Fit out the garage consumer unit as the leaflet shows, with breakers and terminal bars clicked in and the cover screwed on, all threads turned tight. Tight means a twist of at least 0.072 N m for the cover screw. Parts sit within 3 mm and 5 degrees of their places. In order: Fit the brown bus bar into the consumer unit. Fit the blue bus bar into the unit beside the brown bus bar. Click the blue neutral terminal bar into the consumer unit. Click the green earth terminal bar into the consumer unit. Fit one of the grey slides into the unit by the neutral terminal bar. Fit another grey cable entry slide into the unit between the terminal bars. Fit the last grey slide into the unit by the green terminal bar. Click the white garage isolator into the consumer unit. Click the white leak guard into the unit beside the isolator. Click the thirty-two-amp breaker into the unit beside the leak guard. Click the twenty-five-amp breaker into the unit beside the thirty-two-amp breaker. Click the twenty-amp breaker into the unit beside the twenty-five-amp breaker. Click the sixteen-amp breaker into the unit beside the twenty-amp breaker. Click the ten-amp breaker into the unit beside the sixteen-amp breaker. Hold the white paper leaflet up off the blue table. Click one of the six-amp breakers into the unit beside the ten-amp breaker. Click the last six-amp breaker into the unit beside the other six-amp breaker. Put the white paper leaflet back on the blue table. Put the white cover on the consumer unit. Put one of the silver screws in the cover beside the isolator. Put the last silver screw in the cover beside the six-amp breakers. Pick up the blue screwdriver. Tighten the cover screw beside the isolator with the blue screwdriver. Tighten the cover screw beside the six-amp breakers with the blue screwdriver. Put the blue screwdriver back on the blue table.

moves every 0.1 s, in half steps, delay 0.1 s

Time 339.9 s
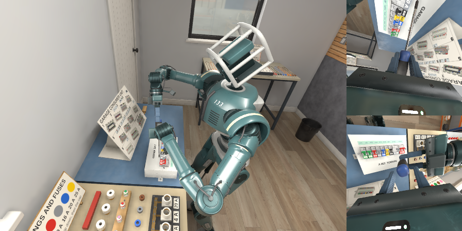C535 R487646433509585449512448415050e493620532 L488661426487570570401498484027e536645328

R513528490504500501500
R512536484504500501500
R507536483
R506526485
R503516491
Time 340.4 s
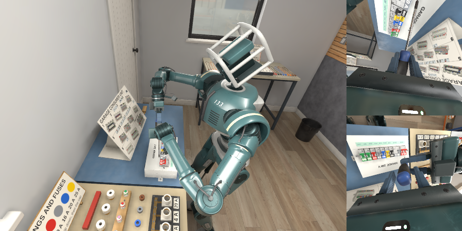C535 R489654429508587451513450414050e492623529 L488661426487570570401498484027e536645328

R501508496
hold
hold
R500498500500500500460
R500498500500500500460
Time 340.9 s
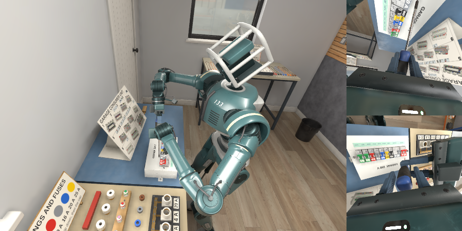C535 R490655428508587451513450414050e492623529 L488661426487570570401498484027e536645328

R500500500500500500460
R500500500500500500462
hold
hold
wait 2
L500500500500498500515
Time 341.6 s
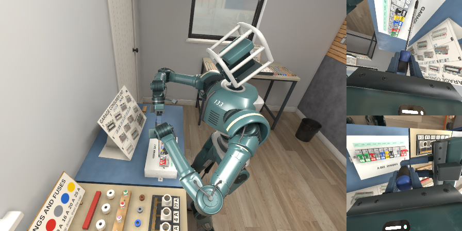C535 R490655428508587451513450414029e492623529 L488661426487570570401498484027e536645328

hold
hold
hold
L501494494
L503482481
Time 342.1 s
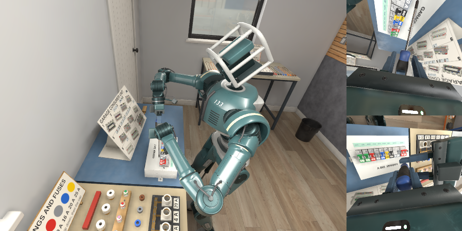C535 R490655428508587451513450414029e491623529 L488660425487570570401498483042e536644328

L505468467
L507456454
L509456450496500499500
L507468454488500498500
R502492498502498500500 L508482446479500497500
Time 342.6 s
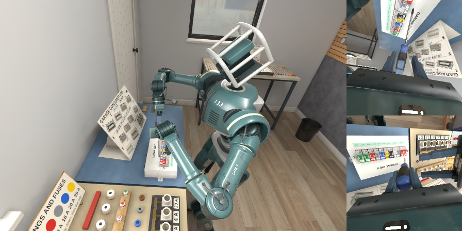C535 R490655428508587451513450414029e492623529 L490651414487573567402498483042e541638322

R505478491506492501500 L511490424469500495500
R511470476513480504500 L513496403461500494500
R516476459521466505500 L516500390454500493500
R520486448526456508500e476456396 L515504384452500493500
R522492444528452512500 L515504384452500493500
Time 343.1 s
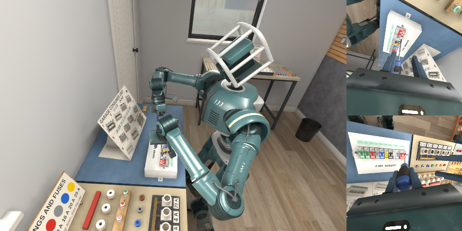C535 R494650419514595471541467415029e487615512 L495650384493594532401498484042e546628317

R523498442529450516500 L517504384452498491500
R521502440527448520500 L517504384454498493500e526468486
R518504445523452521500 L517506386463500494500e541466479
R515508451517460518500 L518510390477500495500
R510510462512468514500 L516518394
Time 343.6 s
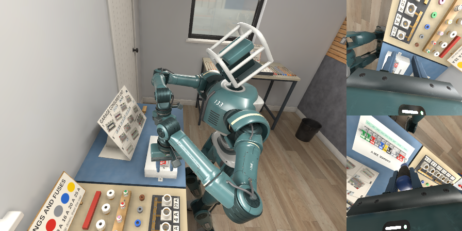C535 R499651404504600497578495437029e489606481 L500652353498600501401499483042e557621312

R506514475508478511500 L513530399
R504512485503490506500 L511542413
R501506496500496502500 L509552438498500500500
L504552463
L501542482
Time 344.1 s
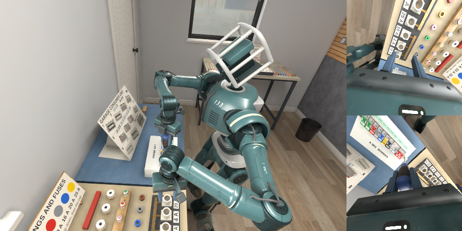C535 R500653401500600500582500443029e490606475 L503664335498600500401498483042e572623309

L501528494
hold
hold
hold
hold
R498504500 Le502490500
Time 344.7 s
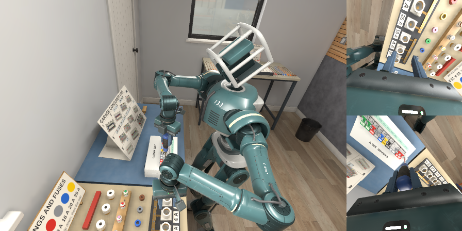C535 R500653401500600500582500443029e490606476 L503666334498600500401498483042e573623309

R496508499
R494516499
R496520499
R496518501
R498514500
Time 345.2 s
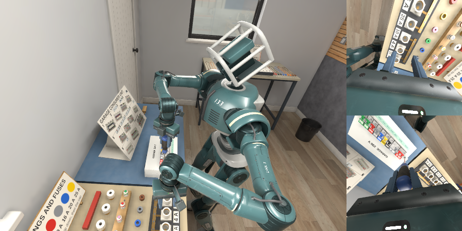C535 R498657401500600500582500443029e490607476 L503666334498600500401498483042e573622309

R500514500
R502514500
R500510500
hold
hold
